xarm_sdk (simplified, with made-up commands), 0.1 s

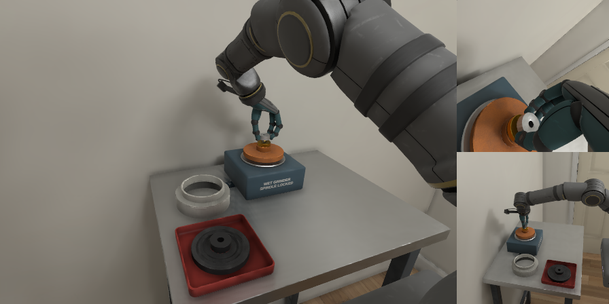R 595 -49 136, 0 1 -100, 10 -99 -1, 23, tips 12 21 104, 18 56 105, 3 57 104. Base. Camera 25 270 374, 85 -33 -41, -35 -94 2
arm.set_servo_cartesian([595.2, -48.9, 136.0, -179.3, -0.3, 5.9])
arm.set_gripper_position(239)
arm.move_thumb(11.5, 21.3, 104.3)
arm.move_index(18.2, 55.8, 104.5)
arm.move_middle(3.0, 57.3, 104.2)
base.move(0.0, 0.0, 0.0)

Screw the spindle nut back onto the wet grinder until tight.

arm.set_servo_cartesian([594.7, -47.9, 136.4, -179.8, -0.1, -11.6])
arm.set_gripper_position(84)
arm.move_thumb(15.5, 36.3, 100.2)
arm.move_index(17.6, 47.6, 102.7)
arm.move_middle(3.4, 53.0, 102.7)
base.move(0.0, 0.1, 0.0)
